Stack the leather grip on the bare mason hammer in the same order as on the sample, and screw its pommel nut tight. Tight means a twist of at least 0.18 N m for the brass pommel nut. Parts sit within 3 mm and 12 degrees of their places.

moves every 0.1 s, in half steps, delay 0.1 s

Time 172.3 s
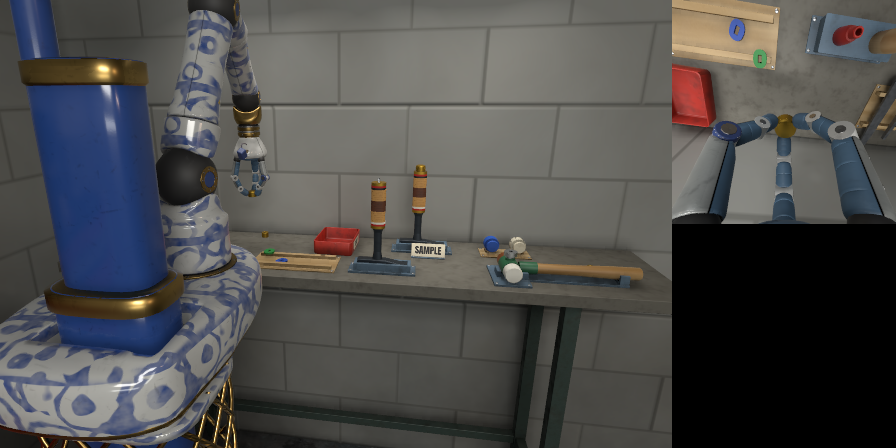C516 R446562553500600501413499550020t500483647i516510646m484509646e443457482

R588464457498478498500
R588464457498476498500
R588464457498476498500
R589464457500476498500
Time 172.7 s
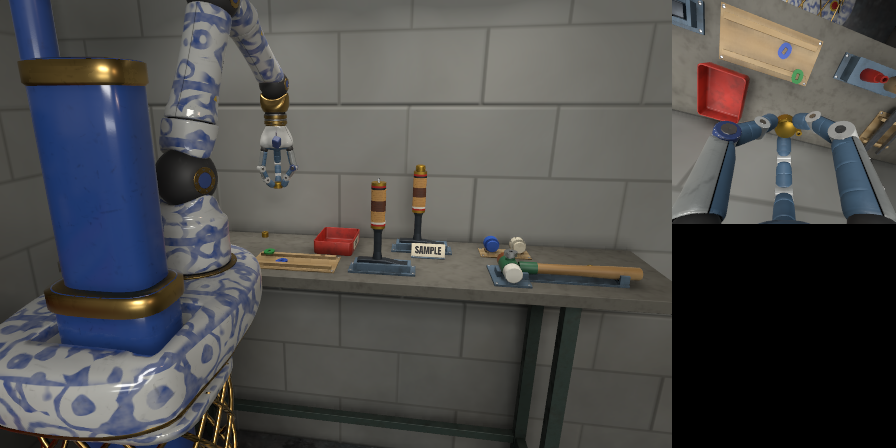C516 R465554543500600500406500533020t500483647i516510646m484509646e444455473

R588464457500476498500
R588464457498476498500
R589464457498476498500
R589464455500476498500
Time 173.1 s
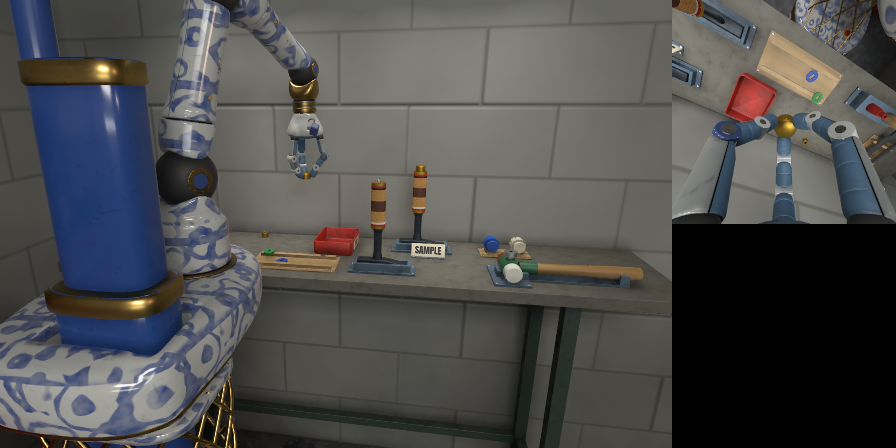C516 R485546534500600500401500516020t500483647i516510646m484509646e446454468

R587464455500476500500
R589464457498476500500
R588466459498476498500
R588470457500476498500
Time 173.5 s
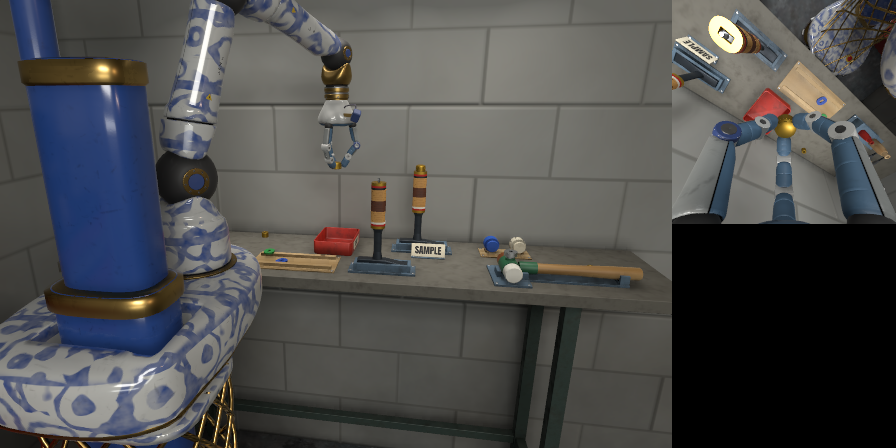C516 R505538524500600500400500497020t500483647i516510646m484509646e451455467

R587474455500476498500
R580482458500478498500e540510496
R561494468500482498500
R543504478500486498500
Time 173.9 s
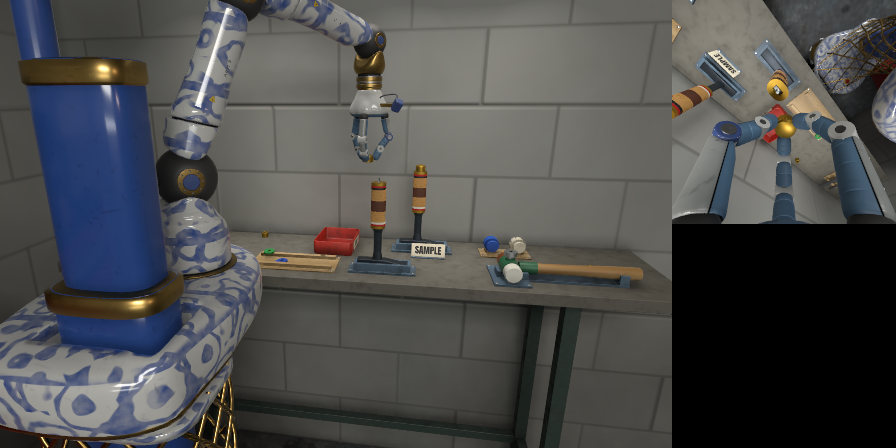C516 R522534516500600500402500480020t500483647i516510646m484509646e458457466

R524508487500492500500
R513510493
R506508497500500498500
R500506500
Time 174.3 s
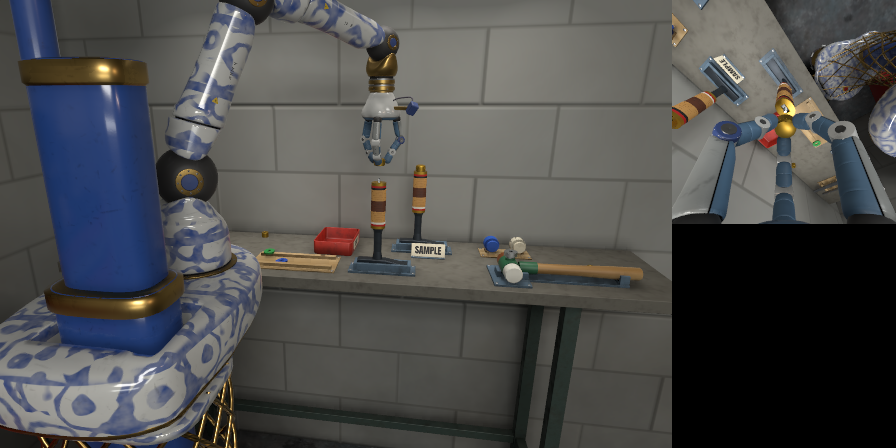C516 R526536514500600500403500477020t500483647i516510646m484509646e461458467

hold
R500502500
hold
hold
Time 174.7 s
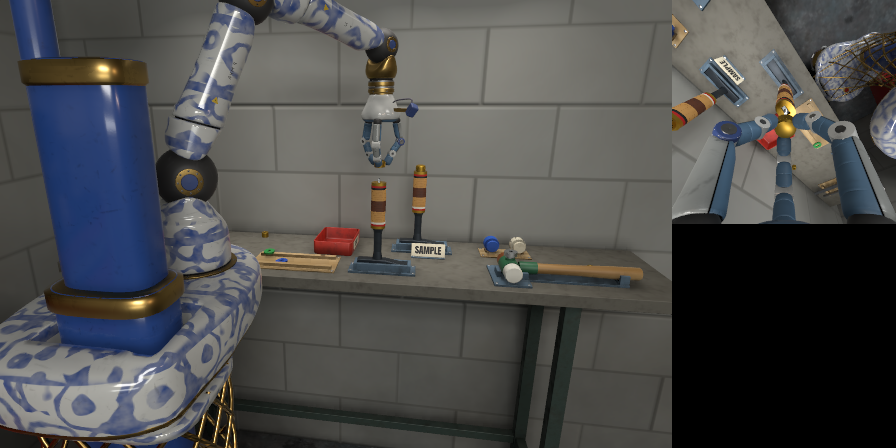C516 R526537514501600500403501477020t500483647i516510646m484509646e461458467

hold
R500502500i488492494m513494494
R500506500
R500510500
R498510500
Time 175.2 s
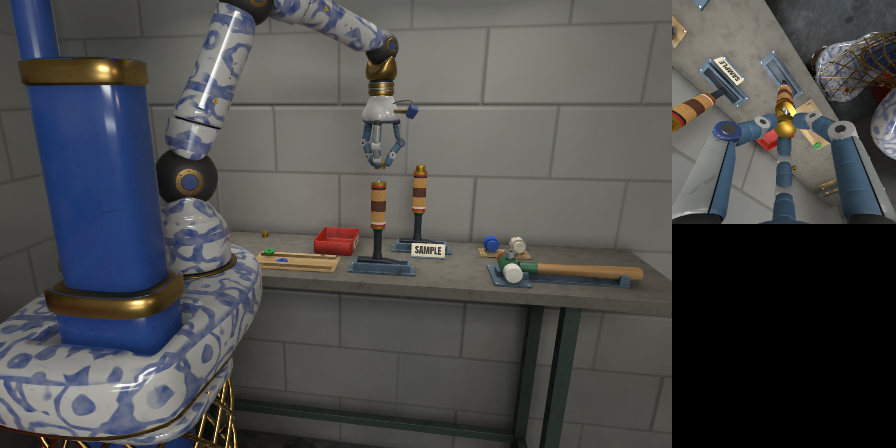C516 R526538514501600500403501477020t500483647i517510646m484510646e461458467

R498510500
R500510500
R500510500
R500510500
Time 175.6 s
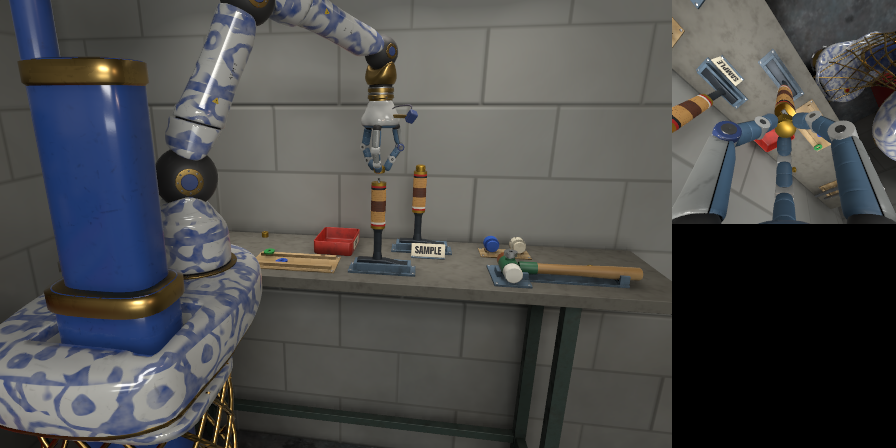C516 R526541514501600500403501477020t500483647i517510646m484510646e462458467

R500510500
R500510500
R500510500
R500510500
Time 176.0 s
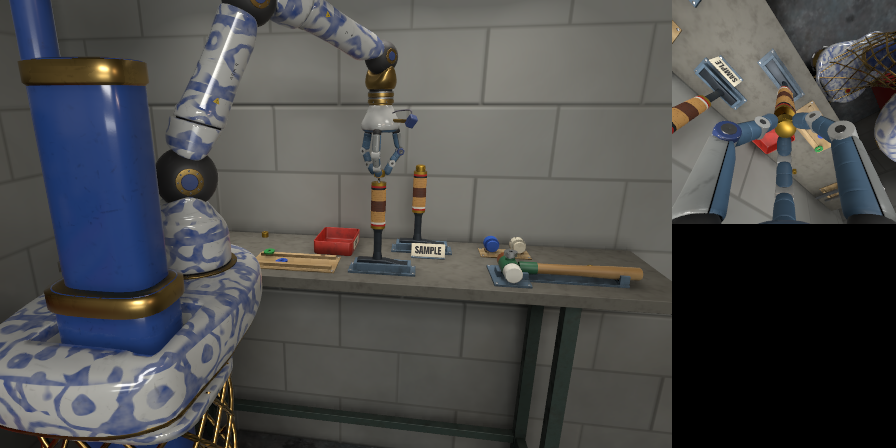C516 R526543514501600500403501477020t500483647i517510646m484510646e462458467

R500510500
R500510500
R500506500
R500500500
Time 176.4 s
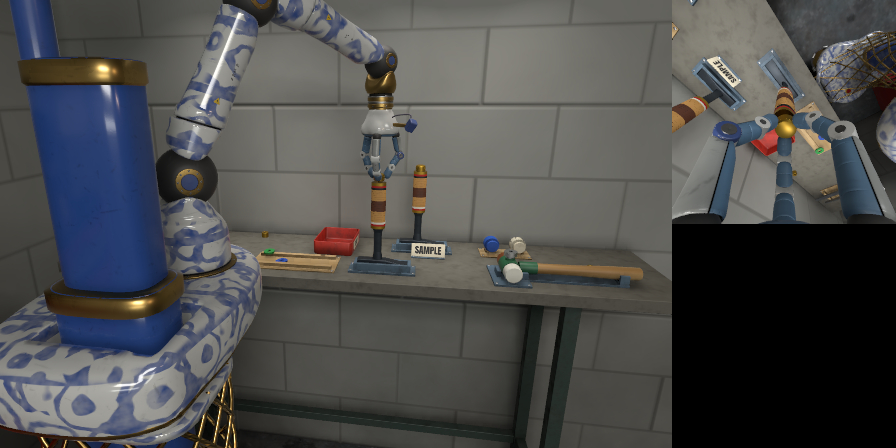C516 R525545514501600500403501477020t500484647i517510646m484510646e462458467

hold
Rt500509495i487494494
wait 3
R500500498500514500500
R500500498500532500500
R500500500500552500500
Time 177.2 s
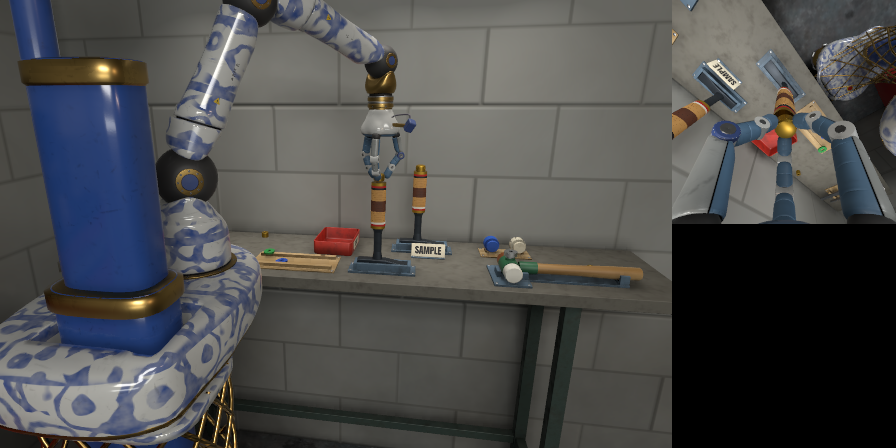C516 R525545514501600500401501488020t500484646i517510646m484510646e462458468

R500500500500568500500
R500500498502584500500
R498498498502598500500
R498500498502604502500
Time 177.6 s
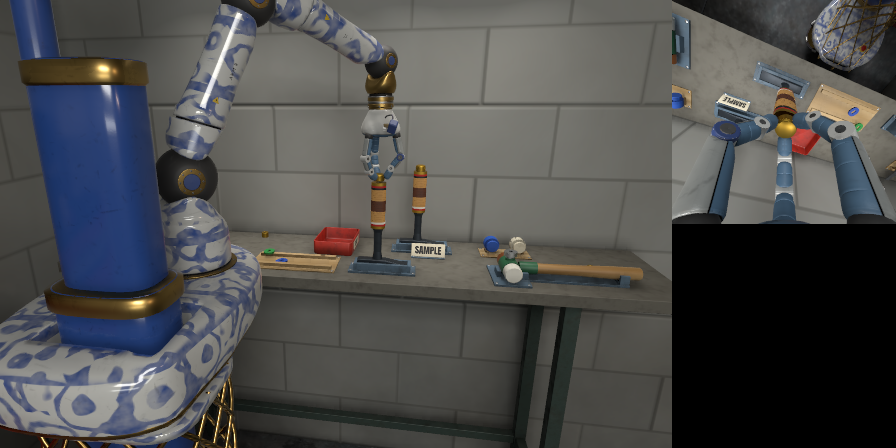C516 R525545513501600500413500549021t500483646i517510646m484510646e461458469

R498500500502606502500
R498498498500604500500
R496500501500604500500
R496500501500606500500
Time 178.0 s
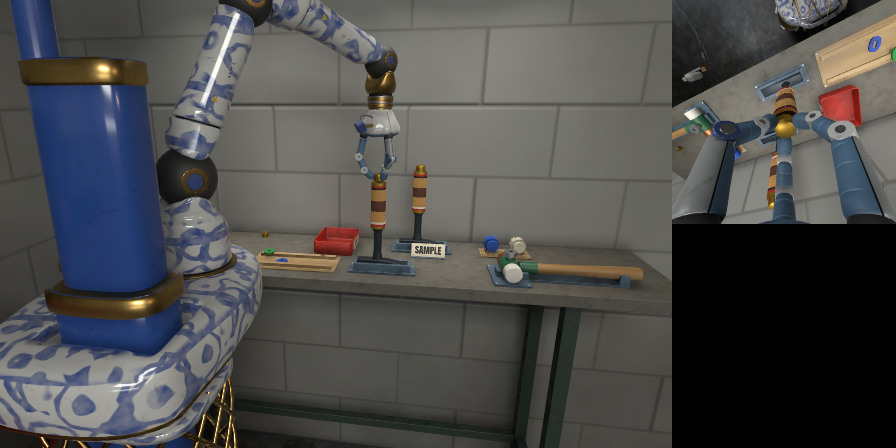C516 R525545513500600500476500597020t500483646i517510646m484510646e459458471

R498500500502604500500i486494494m512492494
R498500502502604500500
R498498502502604502500
R498500502500606502500
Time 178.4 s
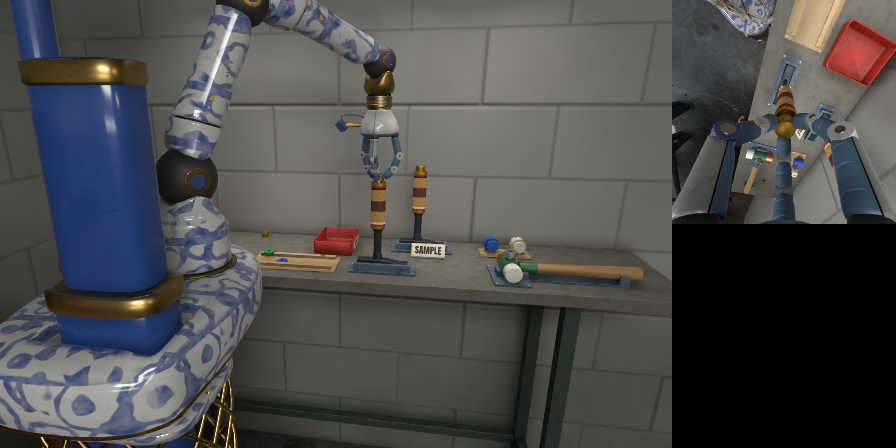C516 R525545514500600501552499585020t500483646i516510646m483509647e458458473

R498500500500606500500
R498498502502604500500
R498498502502604500500
R500500502502604500500
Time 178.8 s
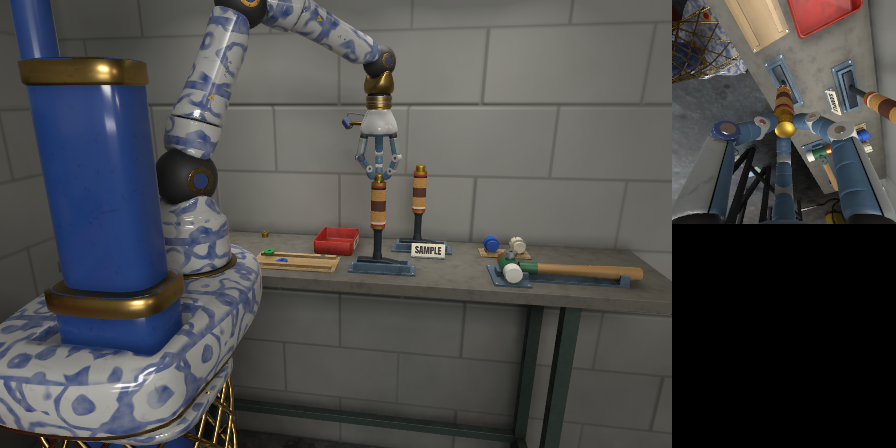C516 R525545514501600500598499521020t500483646i516511647m483509647e457458475

R500500502502604500500
R500498500500606500500
R500498502500604502500
R500500502502604500500
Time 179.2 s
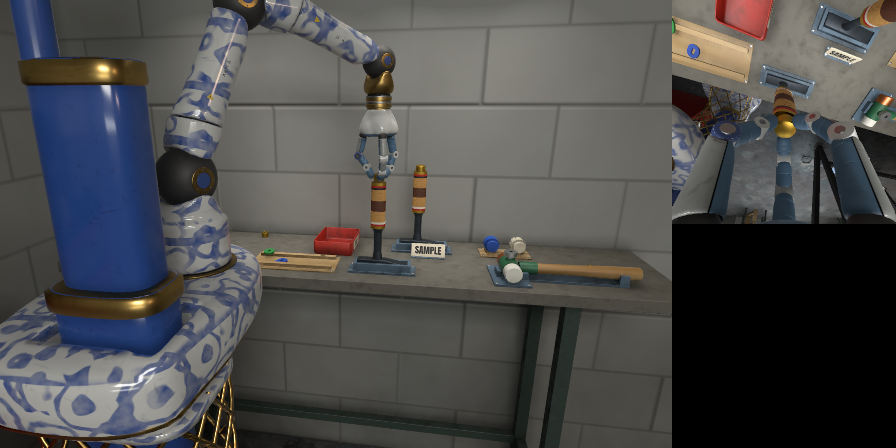C516 R525545514500600500583500444021t500483646i516511647m483509647e456459478

R502500500502604500500
R502498500502604500500t500509496m513493493
R502498500502606500500
R502500500502604500500
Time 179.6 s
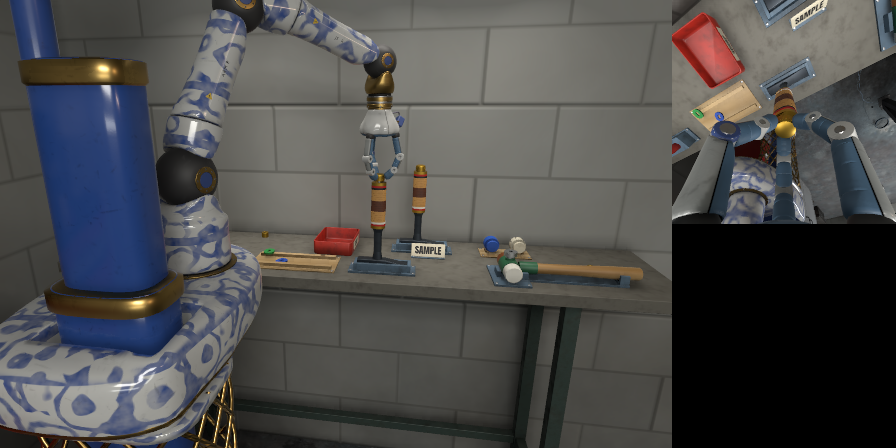C516 R525545514501600500518500402020t500483646i516510647m483510646e454459480

R502500500500604500500
R502498500500604500500
R502498500502600500500
R502498498502582500500
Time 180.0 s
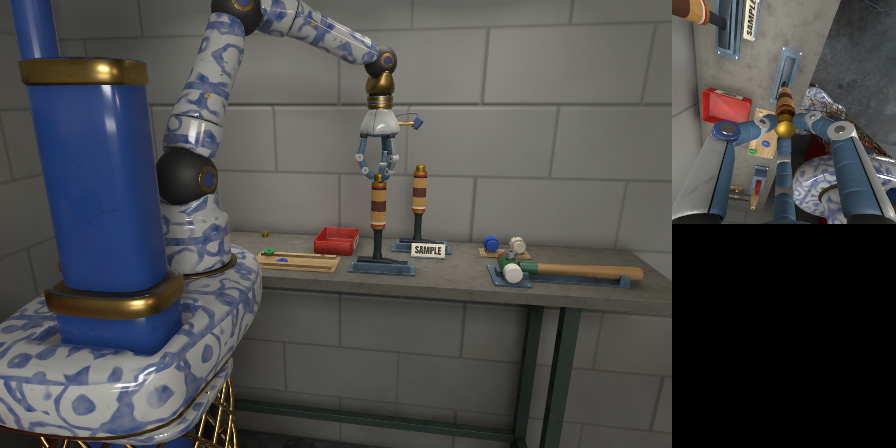C516 R525545514501600500443501418020t500483646i516510647m484510646e453460484

R500498498500562500500
R500498500500534500500
hold
hold
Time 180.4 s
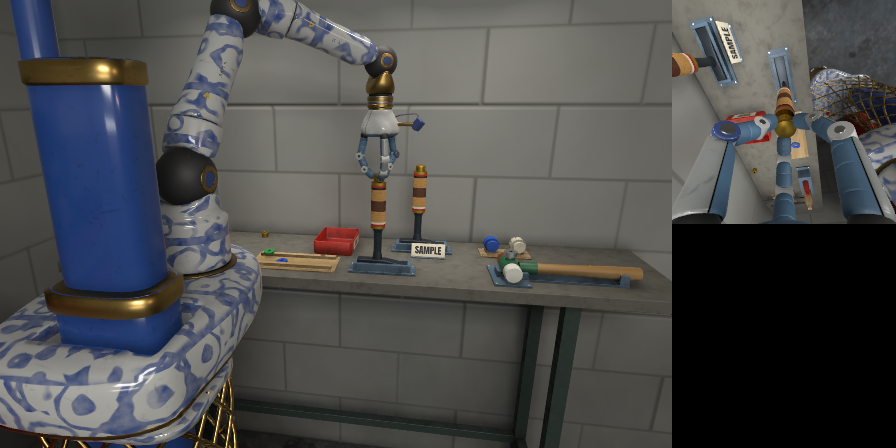C516 R525545514501600500421500438020t500483646i516510647m484510646e452461486

R500500500500498500500t500506497i490495495m510495495
R500500500500494500500t500502499i496498498m503498498
R500498500500478500500t500499500i501500500m499500500
R500498500500458500500t500499500i501501500m499501500
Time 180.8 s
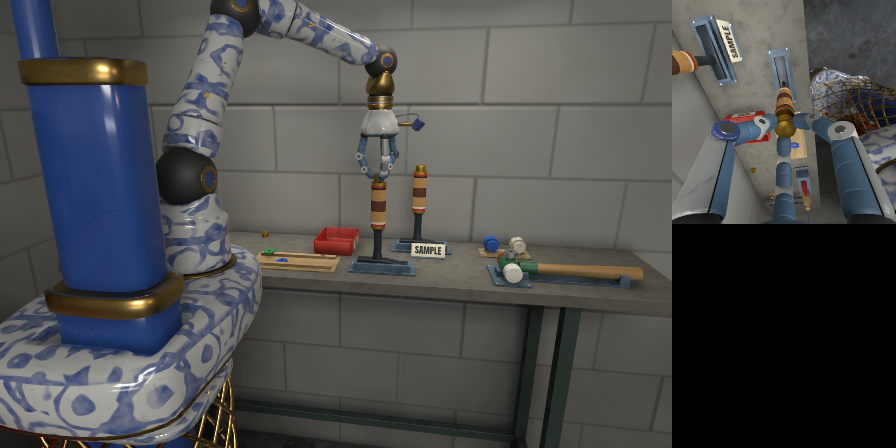C516 R525545514500600500427500432023t500482646i517511647m482510646e452461485

R500500500498436500500t500498500i502500500m499501500
R500500500498418500500t500497500i502501500m499502500
R500500500500406500500i502501500m498502500
R500500498500400500500
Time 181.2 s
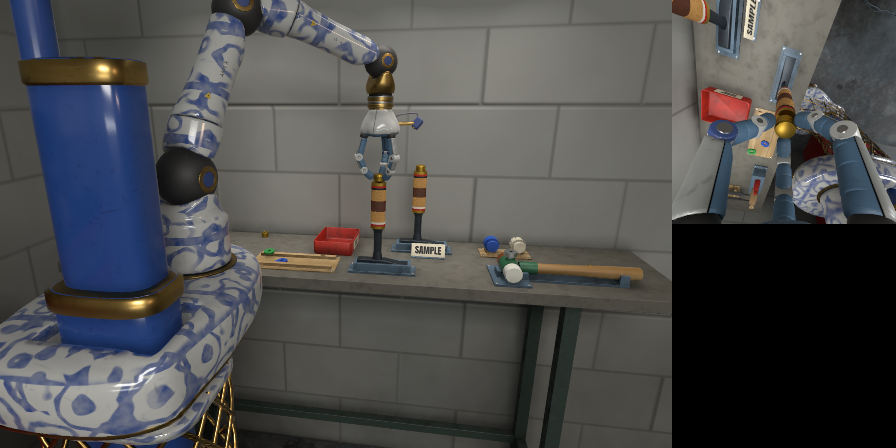C516 R525545514500600500478500403028t500479646i519512647m480511647e454460482

R500500500500396500500t500498500i501500500
R500500500498396500500m501500500
R500500500498396498500
R500500500500396500500t500499500m501499500
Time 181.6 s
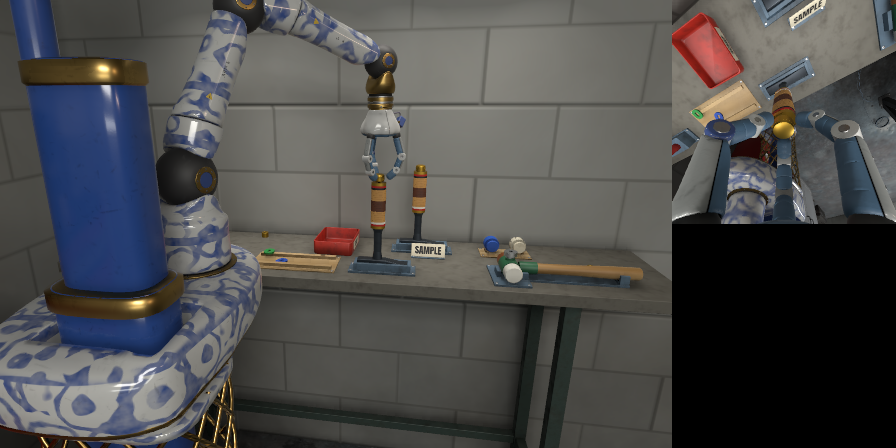C516 R525545514501600500554499416030t500478646i520512647m480512647e455459479

R500498498500396500500
R500498498498398500500
R498500500498396500500
R500502502498396500500i500499500
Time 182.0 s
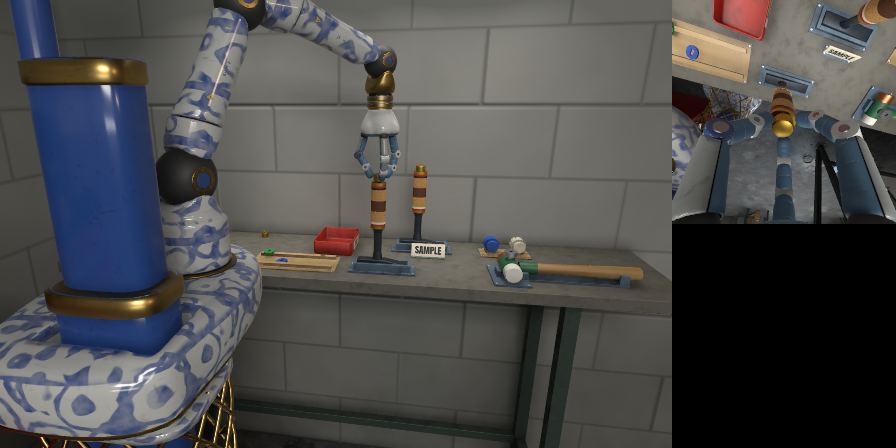C516 R525545514501600500598499480030t500477646i520512647m480511647e456459477

R500500500500396500500
R500500500500398500500
R500500498498396500500
R500500500498396500500
